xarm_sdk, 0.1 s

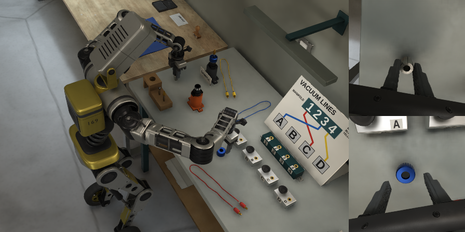R 441 -333 64, -1 0 -100, 13 -99 0, 62. L 508 201 40, 0 0 -100, 0 -100 0, 24. Base. Camera -363 -1154 1530, 36 55 -75, 86 -50 4
right.set_servo_cartesian([440.7, -333.2, 64.1, 179.9, 0.3, 7.7])
right.set_gripper_position(482)
left.set_servo_cartesian([507.8, 200.7, 40.0, 180.0, -0.3, 0.0])
left.set_gripper_position(184)
base.move(0.0, 0.0, 0.0)

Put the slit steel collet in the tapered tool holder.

left.set_servo_cartesian([507.7, 197.7, 66.0, 180.0, -0.2, 0.0])
left.set_gripper_position(0)
base.move(-0.1, 0.0, 0.0)
